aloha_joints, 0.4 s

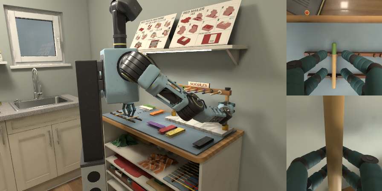R joints 49 5 -57 39 -6 23 -42, 703 48 1060, 69 72 0, -72 69 0, 5, tips 19 -10 131, 19 11 131, -19 10 131, -19 -10 131. L joints -50 16 47 131 44 -97 -85, 166 457 944, 0 0 -100, -44 90 0, 23, tips 19 20 131, 19 -19 131, -19 -20 131, -19 20 131. Torso joints 841. Base. Camera -85 -911 1368, 25 95 -20, 96 -26 -2
[-0.869, 0.278, 0.827, 2.293, 0.761, -1.691, -1.475, 0.21, 0.019, 0.020, 0.131, 0.019, -0.019, 0.131, -0.019, -0.020, 0.131, -0.019, 0.020, 0.131, 0.861, 0.079, -0.989, 0.681, -0.113, 0.409, -0.740, 0.04, 0.019, -0.010, 0.131, 0.019, 0.011, 0.131, -0.019, 0.010, 0.131, -0.019, -0.010, 0.131, 0.841, 0.000, 0.000, 0.000]

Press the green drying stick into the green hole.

[-0.868, 0.278, 0.813, 2.286, 0.750, -1.680, -1.474, 0.21, 0.019, 0.021, 0.130, 0.019, -0.019, 0.131, -0.019, -0.020, 0.131, -0.019, 0.020, 0.131, 0.860, 0.079, -0.988, 0.682, -0.113, 0.409, -0.741, 0.04, 0.019, -0.010, 0.131, 0.019, 0.011, 0.131, -0.019, 0.010, 0.132, -0.019, -0.010, 0.131, 0.841, 0.000, 0.000, 0.000]
